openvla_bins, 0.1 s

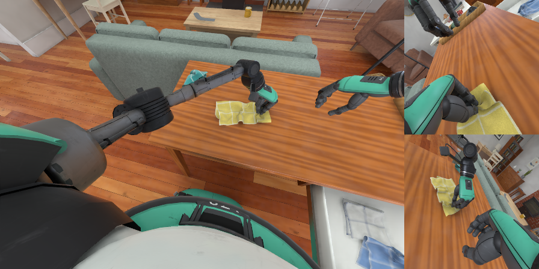R 411 -89 446, 0 44 90, -62 -70 35, 27, tips 15 26 125, 21 68 125, 4 67 125, -12 68 122, -27 70 109. L 258 -101 590, 5 49 87, -100 -5 9, 0, tips 13 -38 125, 20 -50 125, 3 -48 125, -13 -47 122, -28 -49 109. Base. Head 15 54. Camera 1276, -3 -48 -87

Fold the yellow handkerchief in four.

128 128 128 128 128 128 71 128 128 128 128 128 128 128 128 128 128 128 128 128 128 128 128 126 125 128 128 128 0 128 129 129 128 128 128 128 128 128 128 128 128 128 128 128 128 128 128 128 128
